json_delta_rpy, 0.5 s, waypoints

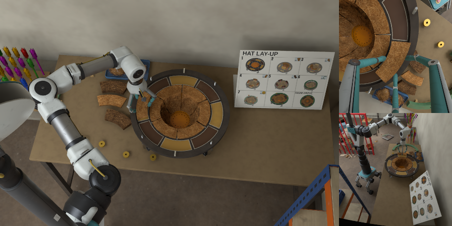R 203 -643 146, 0 0 -100, 91 41 0, 64, tips 0 -38 199, 33 19 199, -33 19 199. Base. Camera -406 54 1748, 26 -40 -88, -86 -51 -2

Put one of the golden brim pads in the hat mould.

{"arm": {"position": {"x": 0.9, "y": -1.8, "z": -24.3}, "rotation": {"roll": 0.1, "pitch": -0.2, "yaw": 0.0}, "grip": 0.27, "thumb": {"thumb_x": 0.0, "thumb_y": 2.1, "thumb_z": 0.0}, "index": {"index_x": -2.5, "index_y": -2.4, "index_z": -0.4}, "middle": {"middle_x": 2.5, "middle_y": -2.4, "middle_z": -0.4}}, "base": {"forward": 0.0, "left": 0.2, "turn_left": 0.0}}
